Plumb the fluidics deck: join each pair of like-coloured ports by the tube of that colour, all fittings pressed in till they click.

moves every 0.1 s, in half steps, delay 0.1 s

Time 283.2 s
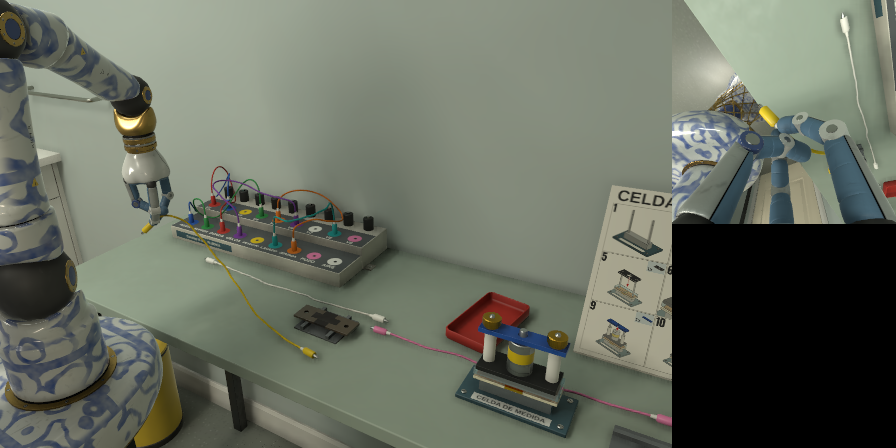C525 R399612505504600500600496499008t500521619i507497639m493497639e387514433

R416500574501488478500
R417500575503486480500e452518562
R422500576503486480500
R446500580503488480500
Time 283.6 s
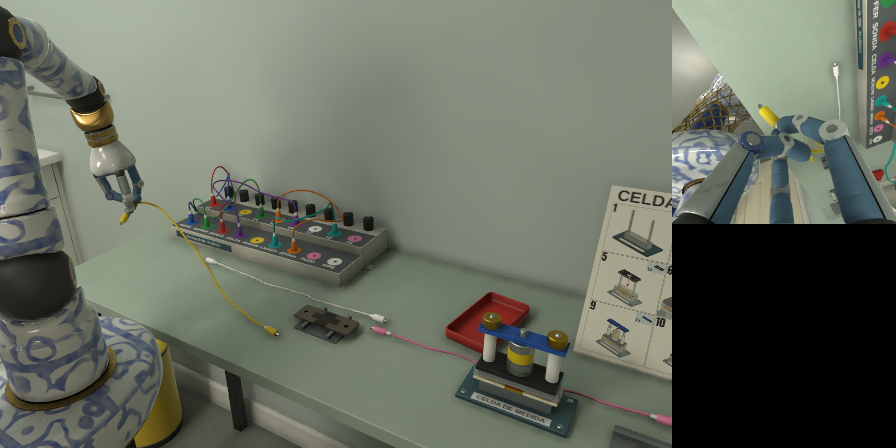C525 R382612522520598501597480509008t500521619i507497639m493497639e377518447

R477500583504486478500
R524500574506486479500
R567500561506486479500
R597498544506486479500
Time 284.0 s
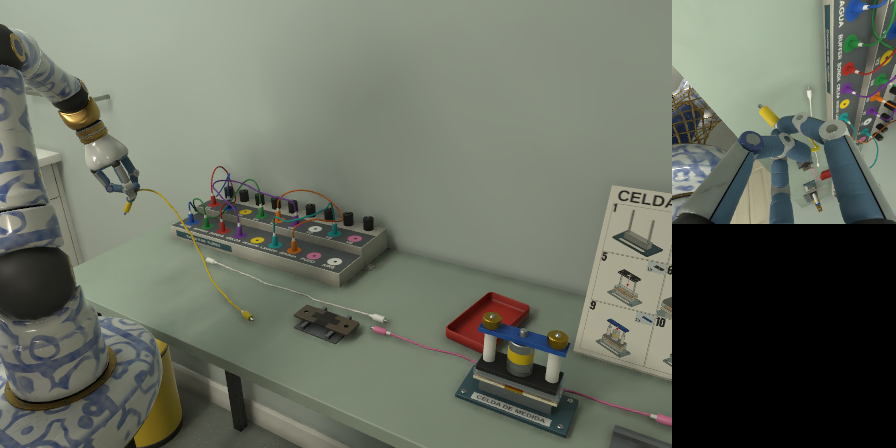C525 R385612538535593507592464518008t500521619i507497639m493497639e371524458

R607500532507486478500
R612500525507488478500
R613500524507488478500
R614502522507486478500
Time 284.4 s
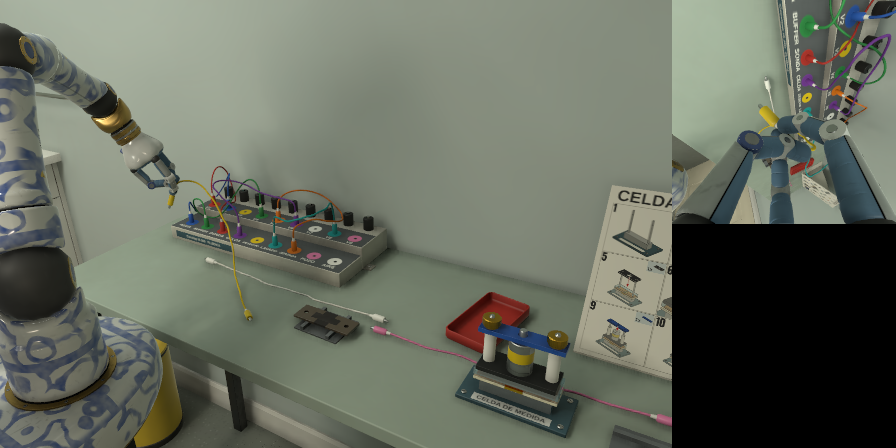C525 R408612545548586514583450525008t500521619i507497639m493497639e374525461

R613504521509486479500
R610512521509486479500
R608526520509486479500
R594542519509488479500
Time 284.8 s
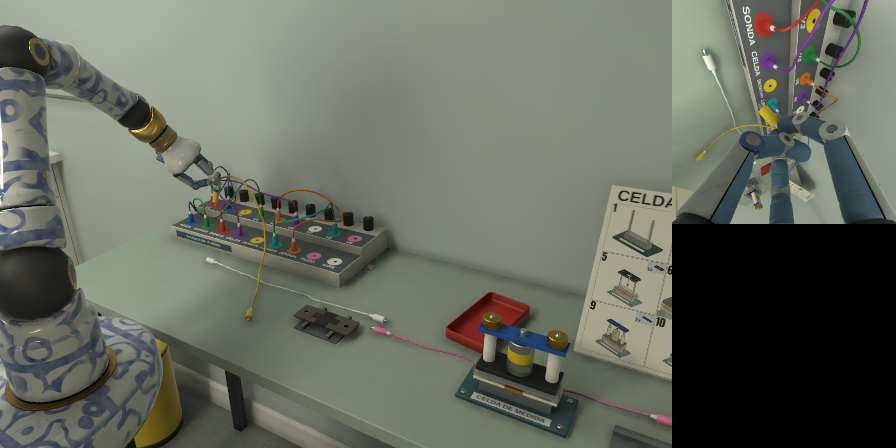C525 R431615550558577525572437530008t500521619i507497639m493497639e377527466

R579554515507488480500
R557556511507490485500
R539550505506494489500
R524536501
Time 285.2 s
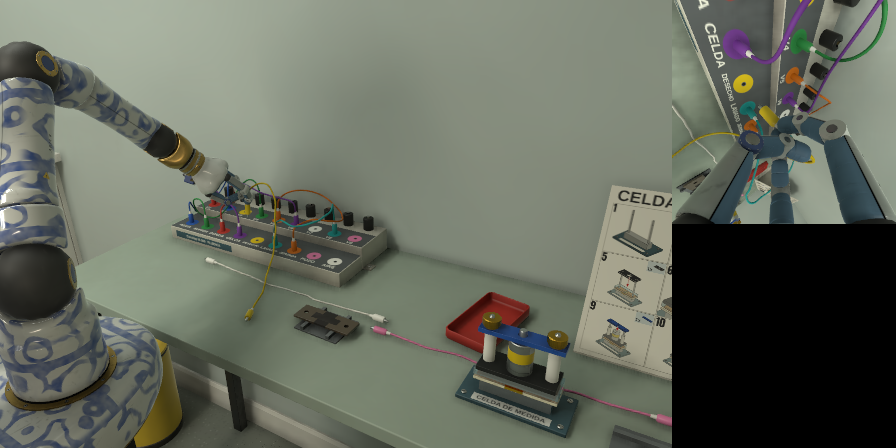C525 R443627554564570532562428531008t500521619i507497639m493497639e373535475

R513522500
R507510498501500498500
hold
hold
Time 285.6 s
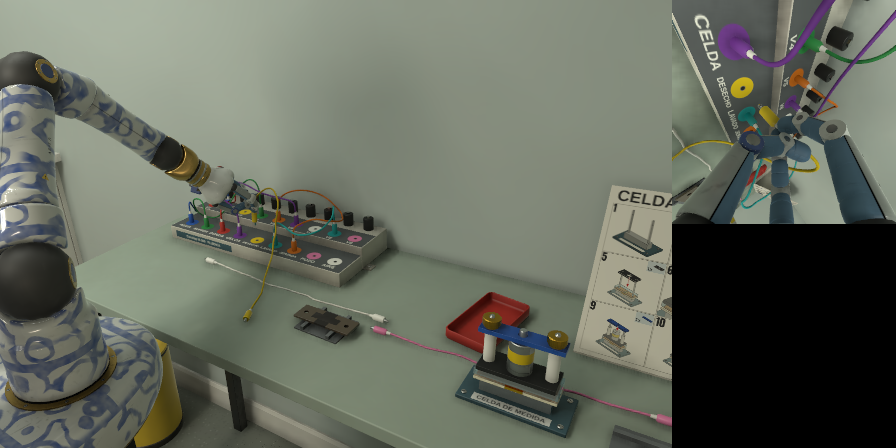C525 R445630554565568533561427531008t500521619i507497639m493497639e371537477

hold
hold
hold
hold
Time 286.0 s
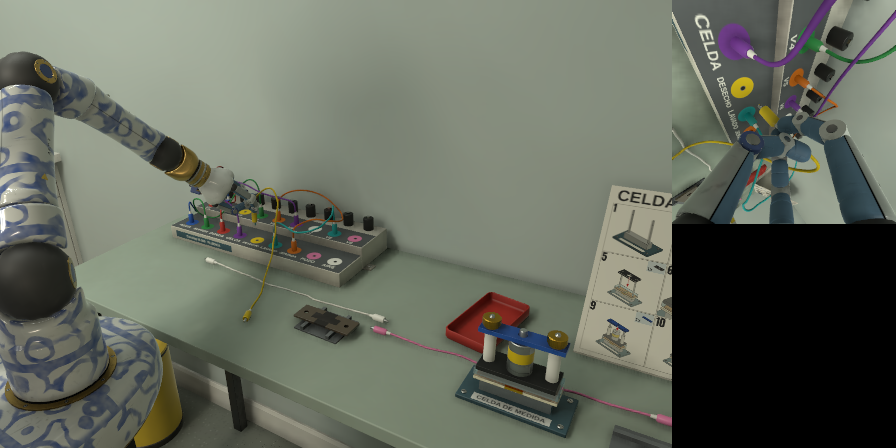C525 R445630554565568533561427531008t500521619i507497639m493497639e371537477

hold
hold
R498510499
R497522500502500497500
R496536499502500494500
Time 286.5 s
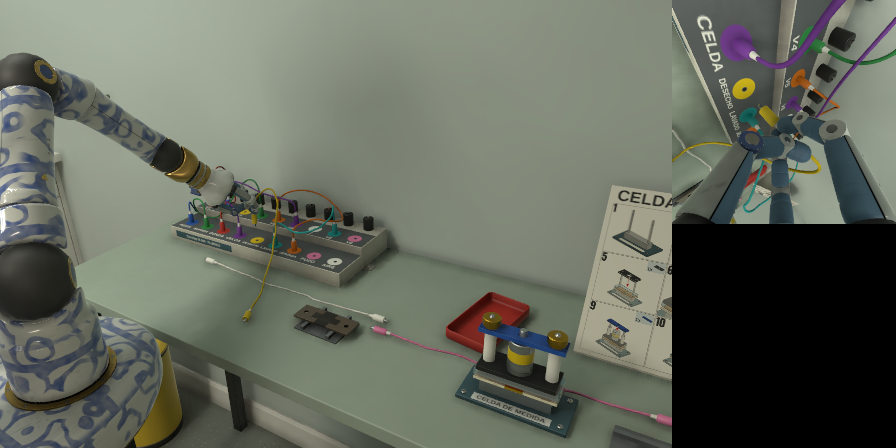C525 R445632554566568533561426530008t500521619i507497639m493497639e369539478

R497542498502500494500
R501534498
R503524500
R503514500
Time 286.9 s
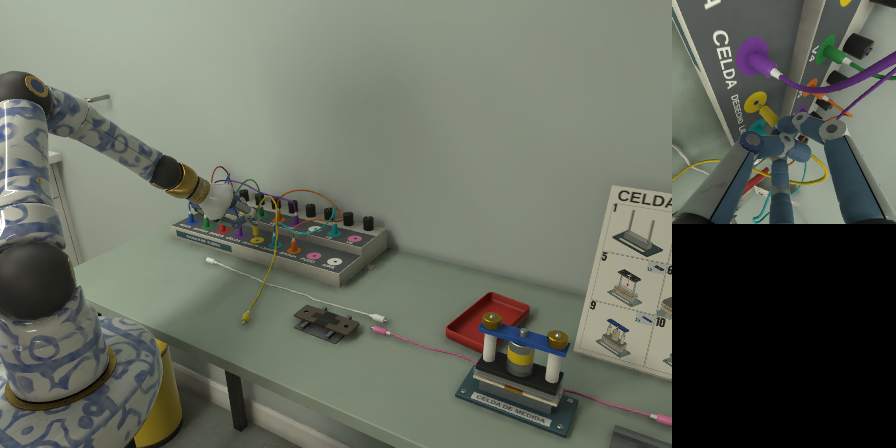C525 R445640553567566534559425529008t500521619i507497639m493497639e363546483

R501508498
R501504498
hold
hold
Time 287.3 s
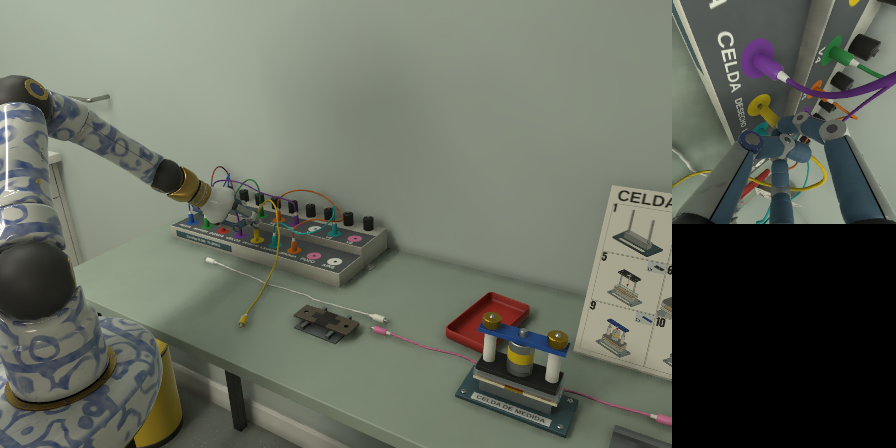C525 R445641553567566534559425529008t500521619i507497640m493498639e363547483

hold
hold
hold
hold
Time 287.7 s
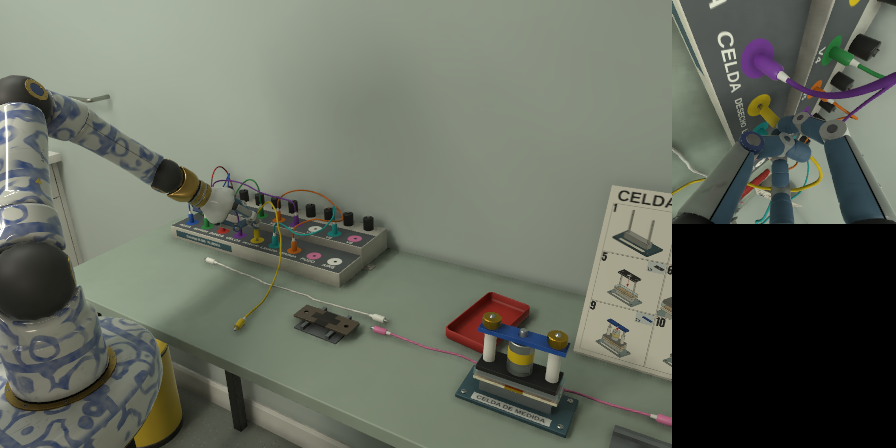C525 R445641553567566534559425529008t500521619i507497640m493498639e363547483

hold
hold
R497508500
R494514501
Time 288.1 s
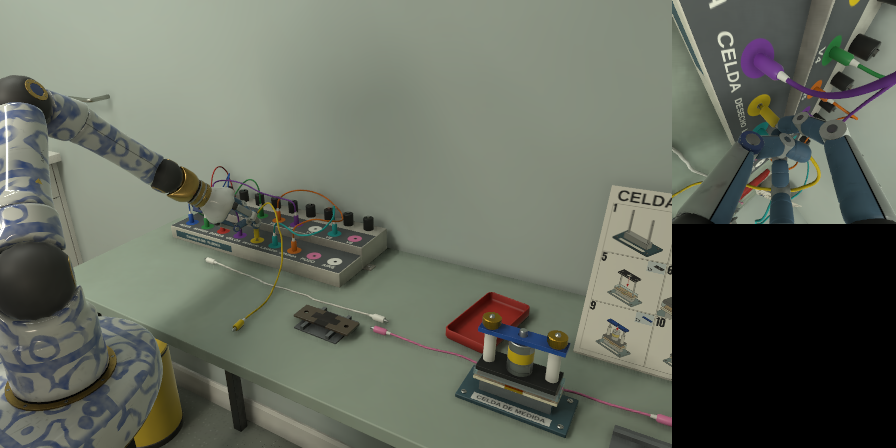C525 R445641553567566534559425529008t500521619i508498640m493498639e362547483

R494520498
R495522496
R498518499t500500501
Ri482494488m517494488
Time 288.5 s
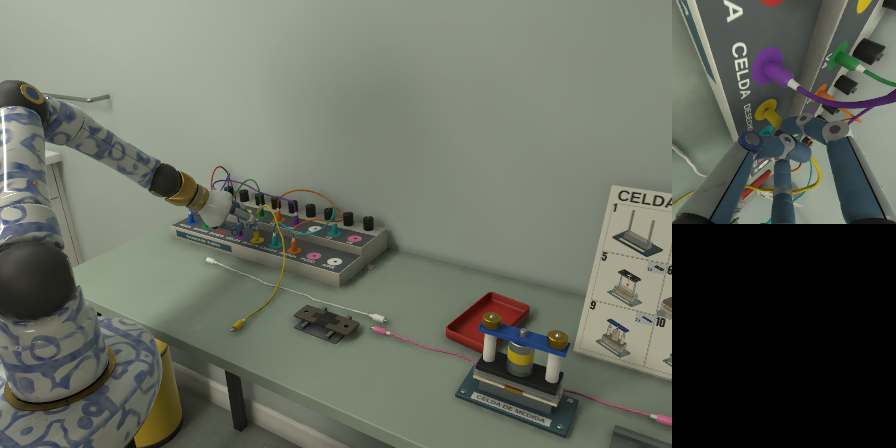C525 R443643552568565534559424529008t500521619i508501640m493502640e360549484

R502514501t500500498m517493488
Rm517492488
hold
hold
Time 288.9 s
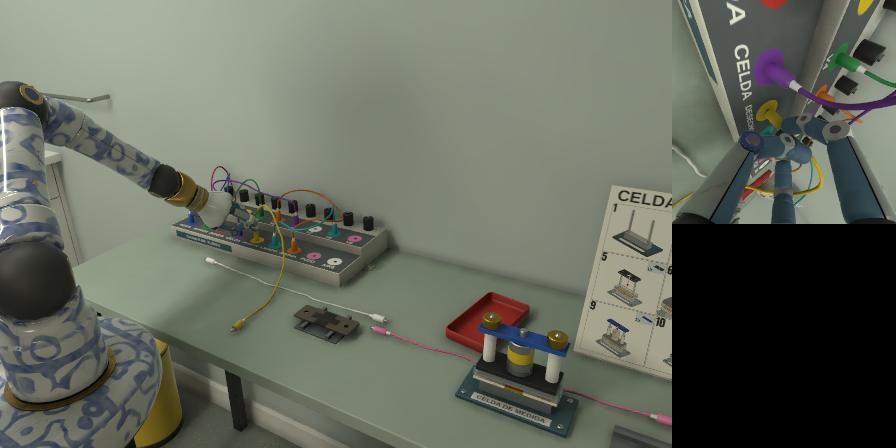C525 R443643552568565534558424529008t500521617i508501640m493503640e360549484

hold
hold
R500518500
R498524499
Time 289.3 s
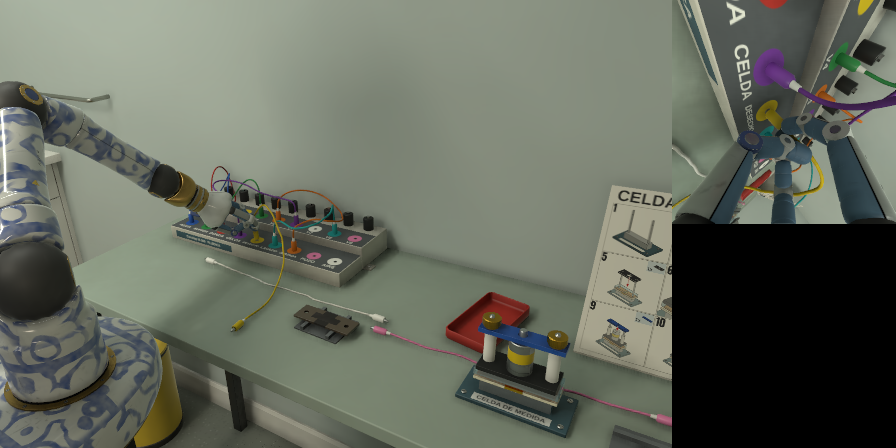C525 R443643552568565534558424529008t500521617i508501640m493503640e359550484

R496530499
R496534499
R497528500
hold
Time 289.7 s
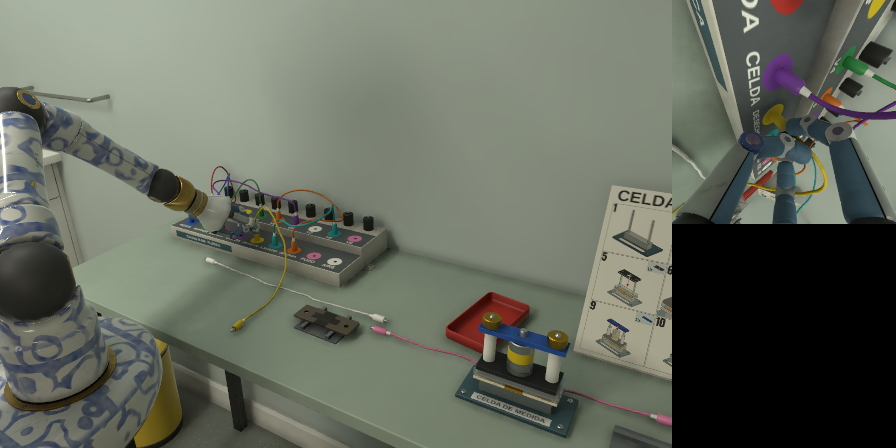C525 R443645552568565534558424528012t500521617i508507642m492508641e357552485

hold
hold
hold
hold
R502508504
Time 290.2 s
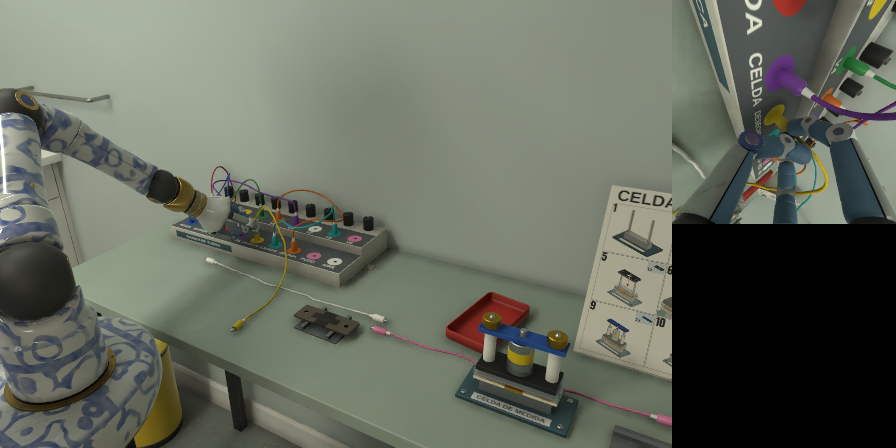C525 R442645552568564534558424528013t500521617i508508642m492508642e357552485

R506496505
R508486506
R508482503
R504488501
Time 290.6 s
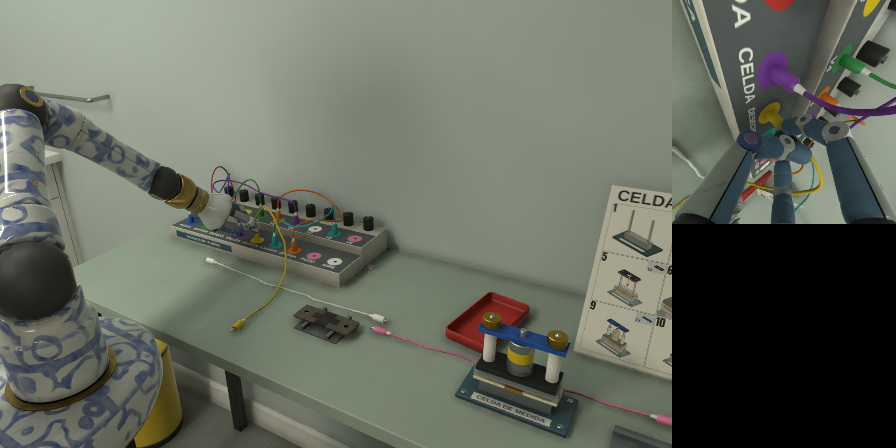C525 R444643553568565534559424529008t500521617i507498640m493499640e361549484

R500492500
hold
hold
Ri506504503m495503502
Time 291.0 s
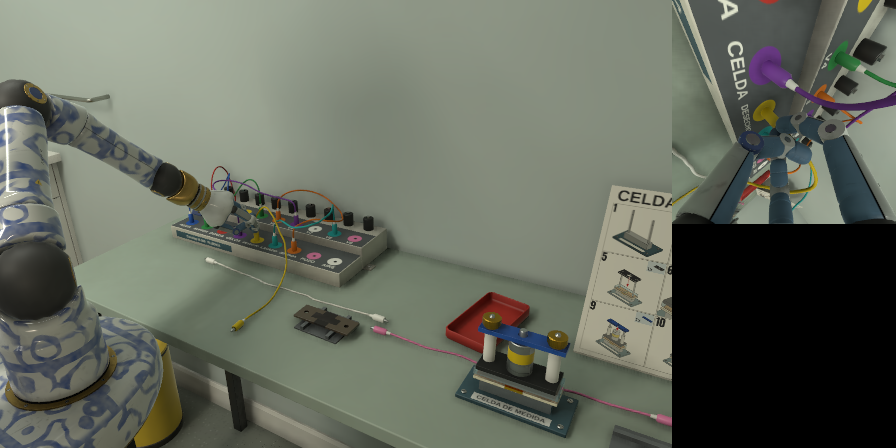C525 R444643553567566534559425529009t500521617i507495639m493496639e361549484

Ri513508503m487508503
Rt500500501i512507502m488507502
Ri515510503m486510503
Rt500500502i505507504m495507504
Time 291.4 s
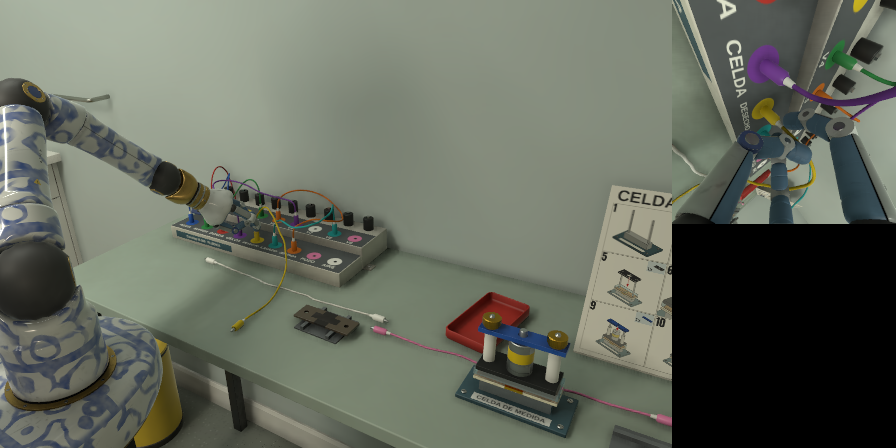C525 R444642553567566534559425529021t500521618i517502641m482502641e361548483

Ri499506504m501505504
Ri495503503m504503503
Rm504501502
Rm503501501
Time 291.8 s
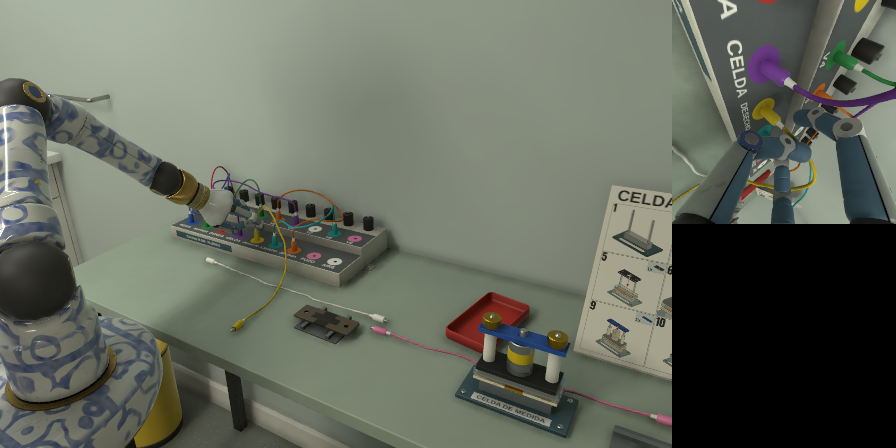C525 R444642553567566534559425529026t500521619i519509646m481509646e361548483

hold
hold
R497496498
R491490495
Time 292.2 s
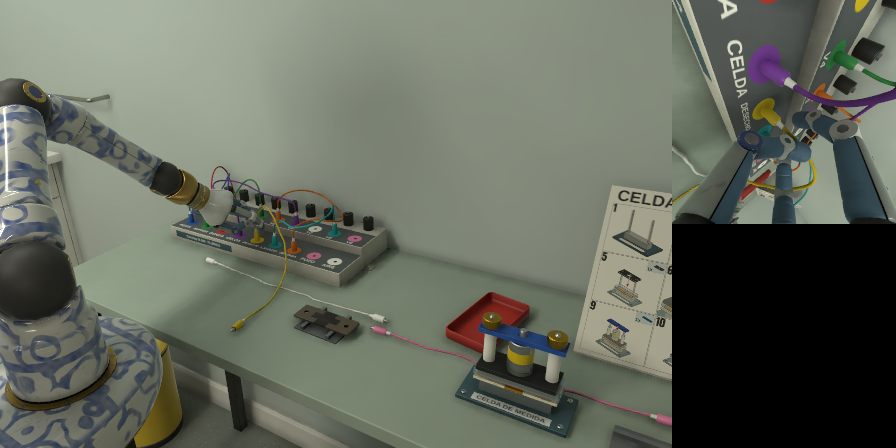C525 R444642553567566534559425529024t500521619i517509646m483510647e361548483

R486478489
R482466484499500502500
R483454479494498511500
R488450473489496521500
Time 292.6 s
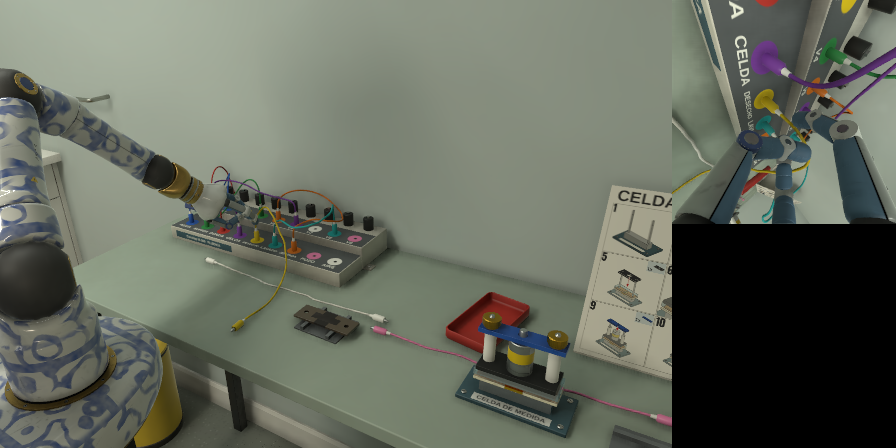C525 R440635550565568533561427531024t500521619i517509646m483510647e364539477

R499448469482494534500
R507448465476490542500
R514448455471486548500
R515456444469484550500
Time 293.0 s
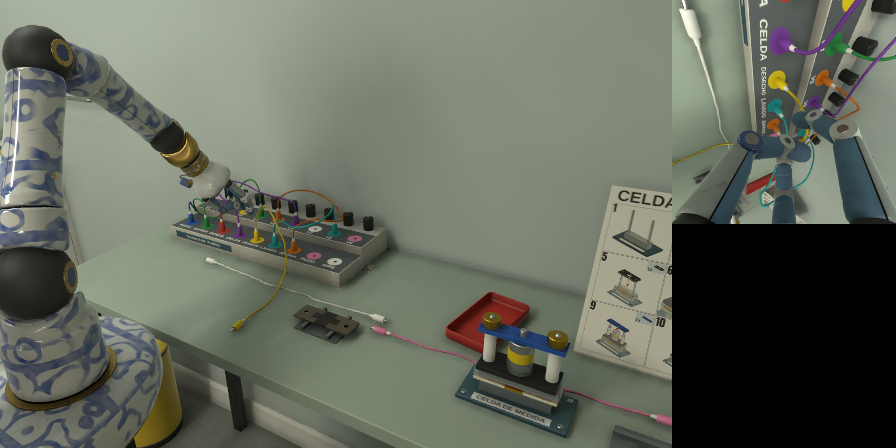C525 R440625541541588524575452546024t500521619i517509646m483510647e391525462

R519468426469480547500
R521480410470478542500
R524490397471476538500
R525498388473476532500
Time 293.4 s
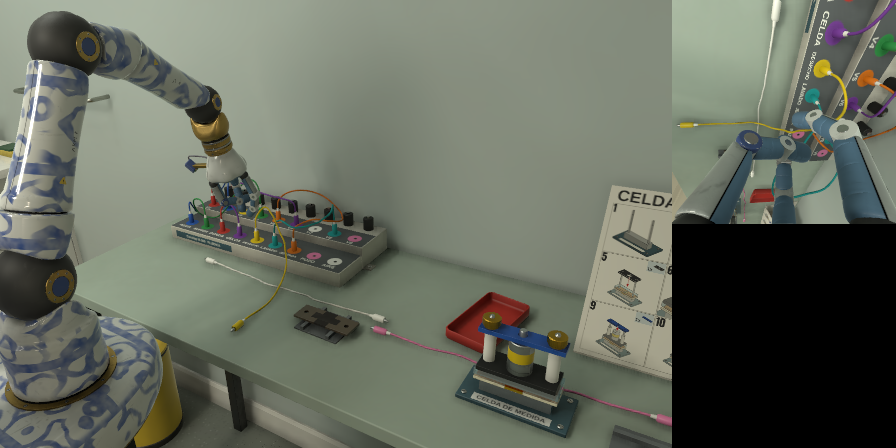C525 R443620523511599508575487564024t500521619i517509646m483510647e403522453

R526506384475474529500
R525518388475474526500
R524536400468476526500
R520554415461478528500
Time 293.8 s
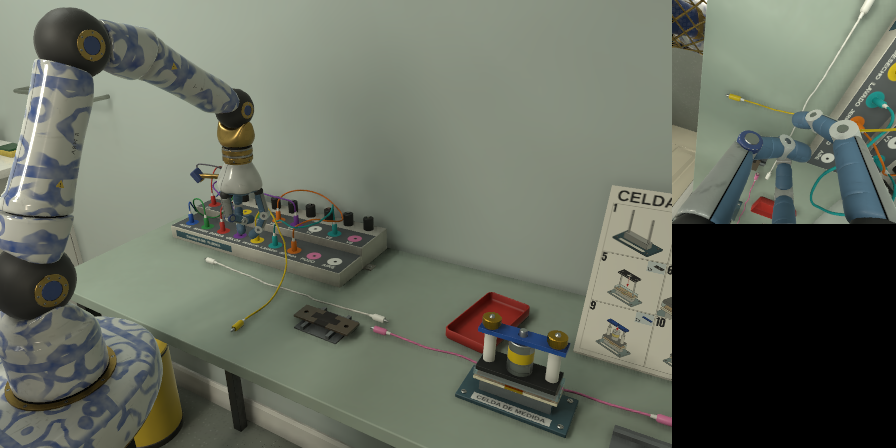C525 R447624499491599489562514577024t500521619i517509646m483510647e410522449

R518566438457480530500
R514570455454482530500
R509570472452484529500
R506566482453486525500
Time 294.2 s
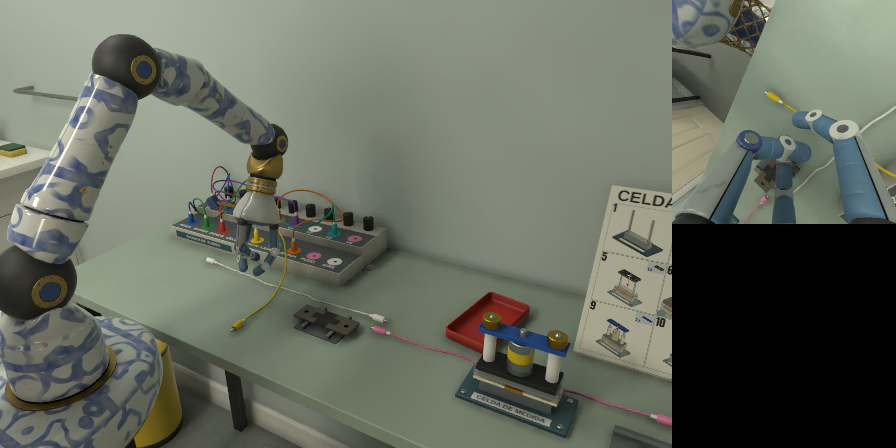C525 R450638487474586456544551574024t500521619i517509646m483510647e424536464

R504558485463490519500
R503548487472494514500
R502532491485496506500
R501518496496498502500
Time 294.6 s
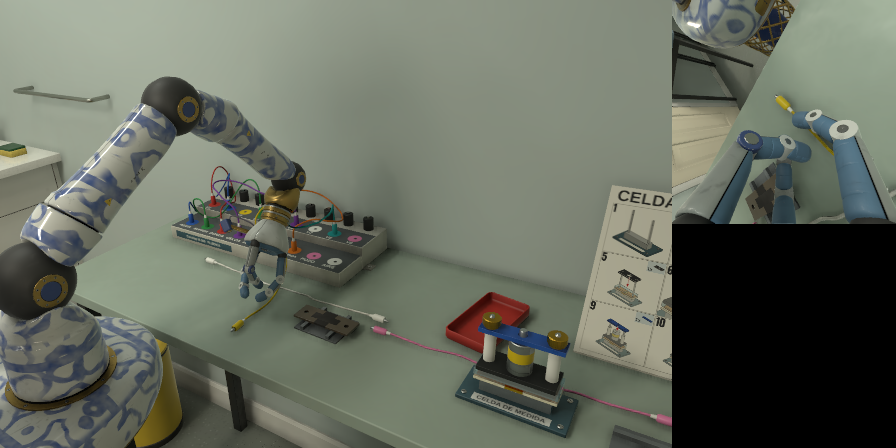C525 R450648484468571437533571563024t500521619i517509646m483510647e430551475

R501508496500500500500
hold
hold
hold
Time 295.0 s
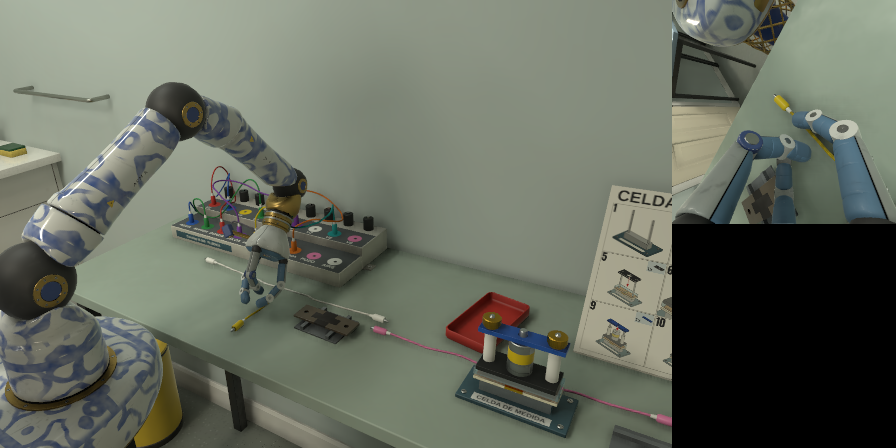C525 R450649484468571437533571563024t500521619i517509646m483510647e431551475

R495504494
R490510487
R487518480
R485526476
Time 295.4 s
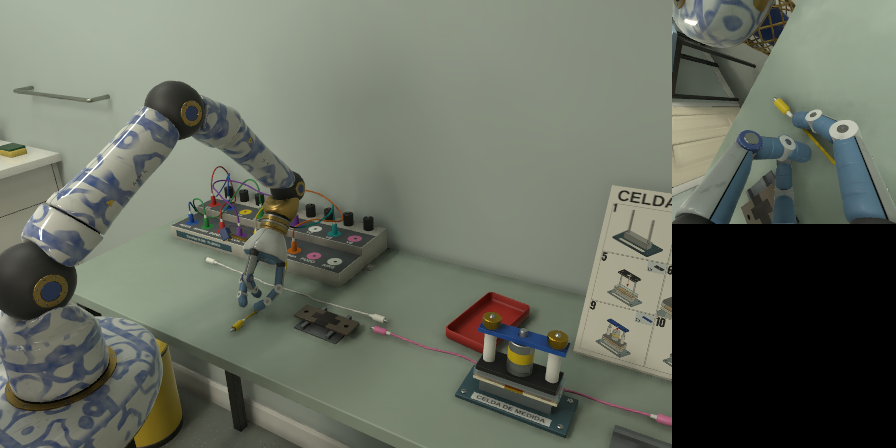C525 R448651481468571437533571563024t500521619i517509646m483510647e430551475

R487528480
R491522488
R496514495
R500510497
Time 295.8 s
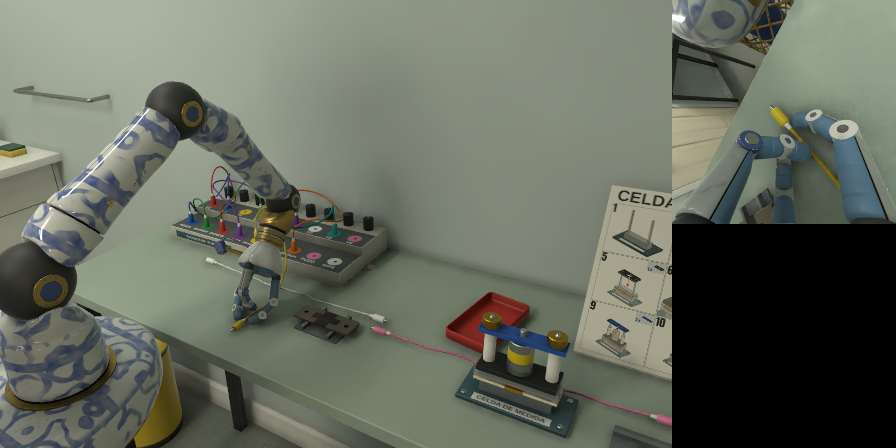C525 R446655478468571437533571563022t500521619i517508646m484508646e431551475

Ri500503501m500503501
Ri500507502m499506502
Ri500511503m498509503
Ri500514504m497511503
Ri500516504m496513504
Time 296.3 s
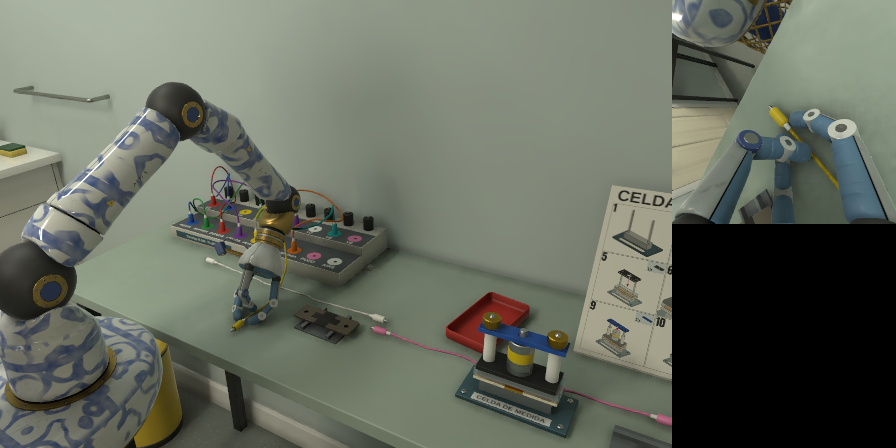C525 R446656478468571437533571563022t500521619i516507646m484507646e431551475

Ri501518504m496515504
Ri492496500m509496500
Ri479488487m521488487
hold
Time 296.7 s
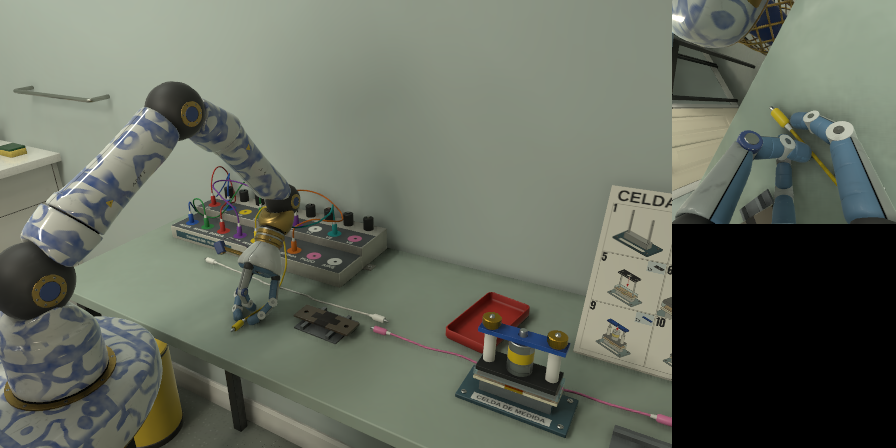C525 R446656478467571437533571563016t500521619i512506647m488506647e431552475

Ri485493489m514493489
Rm514497492
Ri485497491
Ri485496490
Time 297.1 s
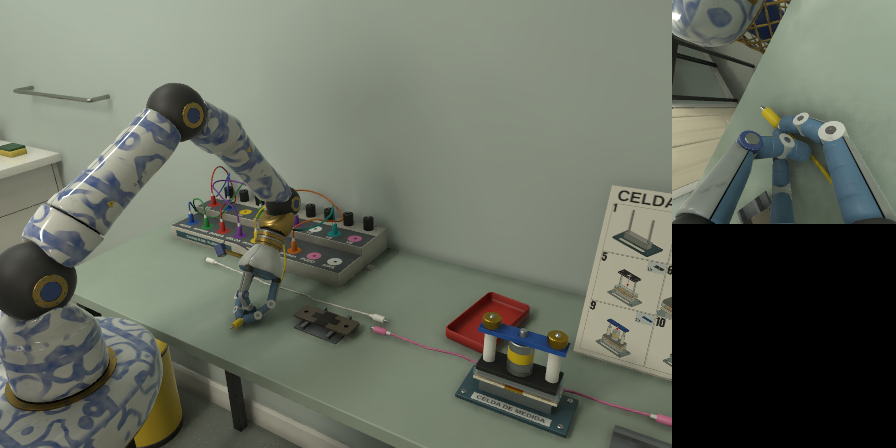C525 R446656478468571437533571563008t500521620i507499642m492499642e431552475

Rt500501498i484495489
hold
Ri484495489
hold
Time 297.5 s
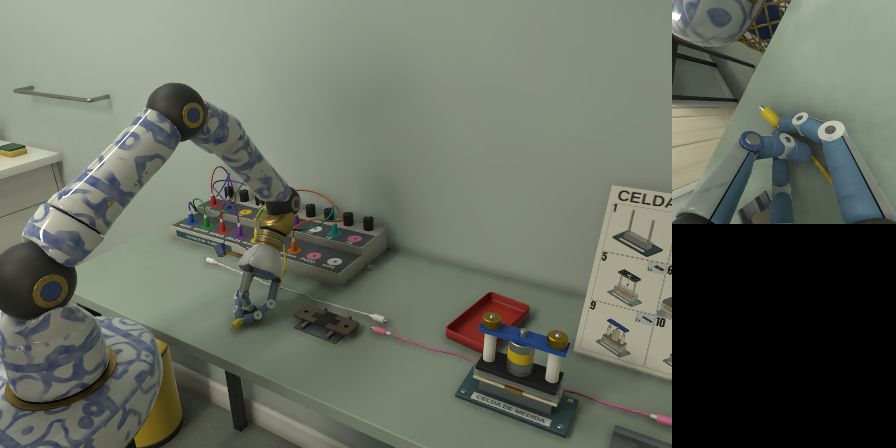C525 R446656478468571437533571563009t500522618i507497641m492499642e431552475

hold
hold
Rt500499502i484498487m518496487
Ri483498487
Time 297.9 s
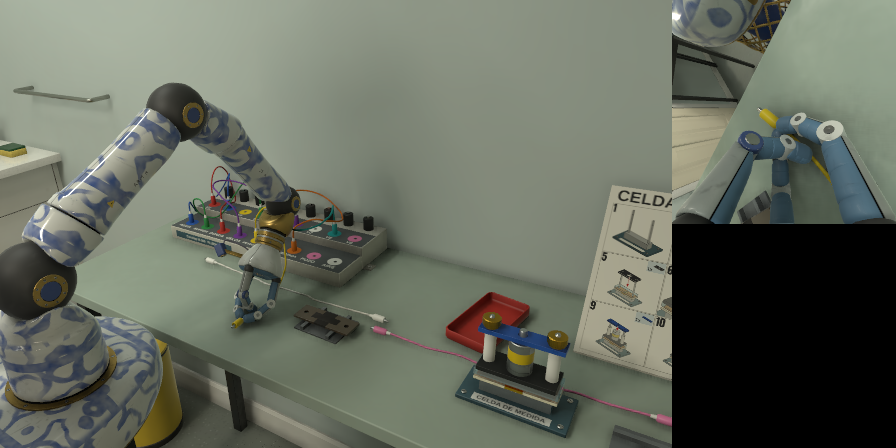C525 R446656478468571437533571563009t500522618i506496640m492499642e431552476

Rt500500499
Ri483499489
Rm517498489
hold
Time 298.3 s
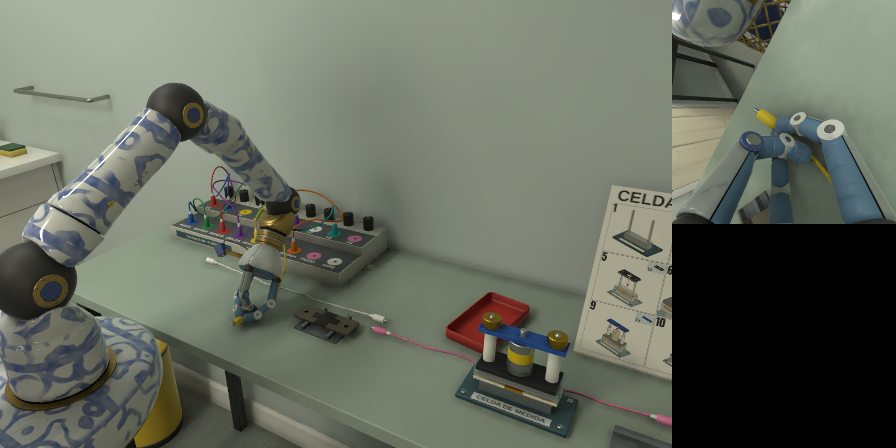C525 R446656478468571437533571563009t500521618i506495639m492498641e431552476

hold
hold
hold
R499492502
R499482504
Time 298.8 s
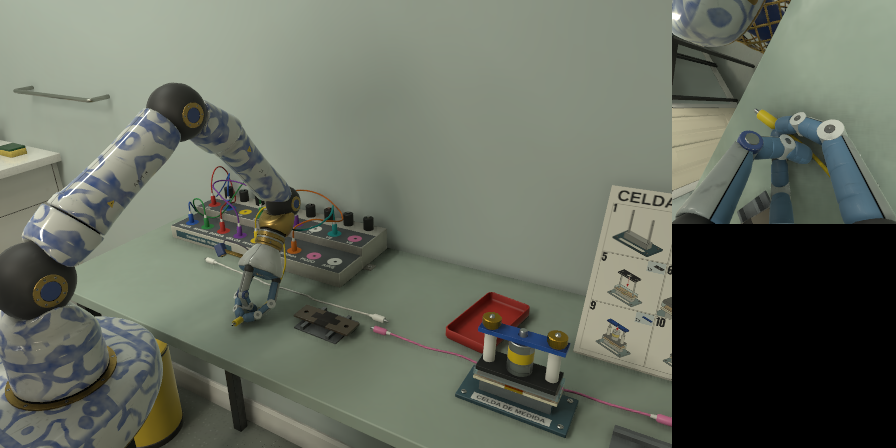C525 R446656478468571437533571563009t500521618i506495639m492498641e431551475

R500464507503500500500
R500444510508502496500
R497420513516506492500
R495404516524508488500
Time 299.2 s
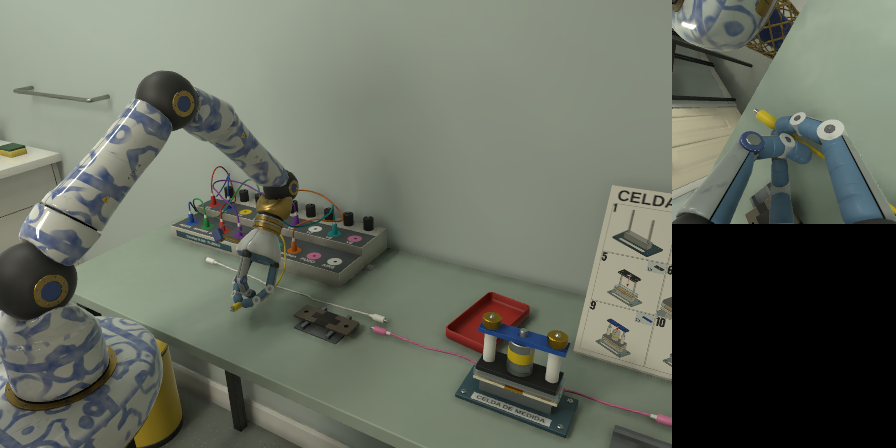C525 R446644481469576443536565567009t500521617i506495639m492498641e427542470

R493396522529508485500
R493396532532510482500
R492406547533512480500
R490418563533510480500
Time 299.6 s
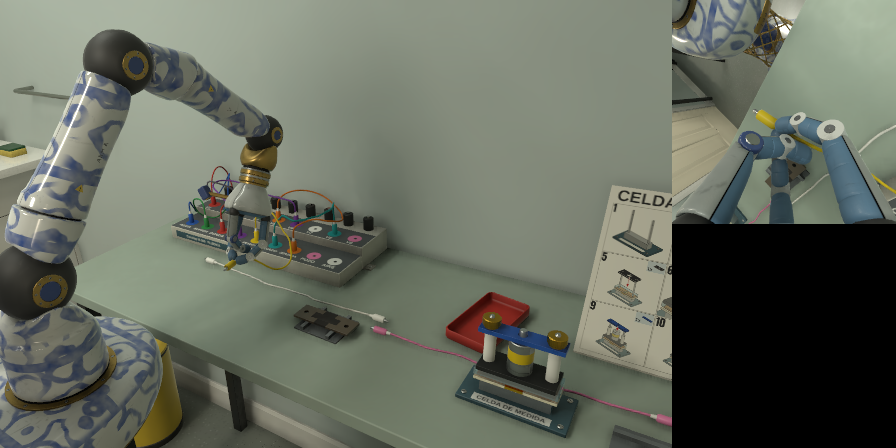C525 R445623488478591465549542576009t500521617i506495639m492498641e415526455

R488438579531510479500
R485456592531512479500
R483474601531510479500
R482488605533510477500
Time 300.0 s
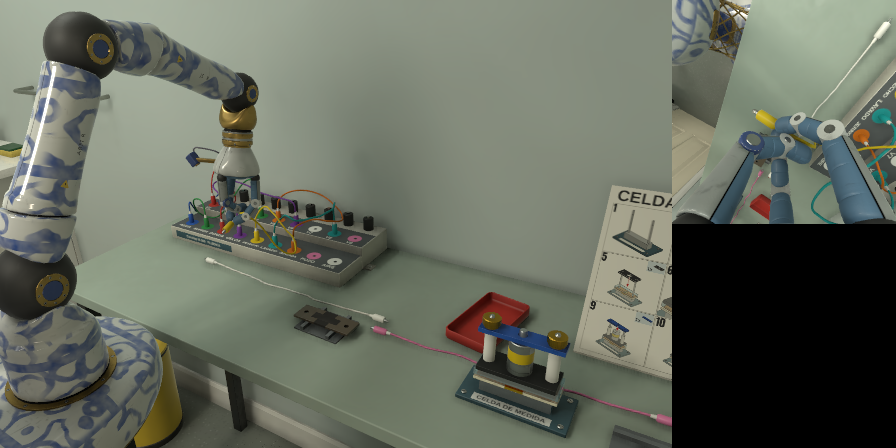C525 R443613508492599488560515579009t500521618i506495639m492498641e407522451

R482496605531510476500
R482500605532510474500
R481502607532512474500
R481502607531512473500
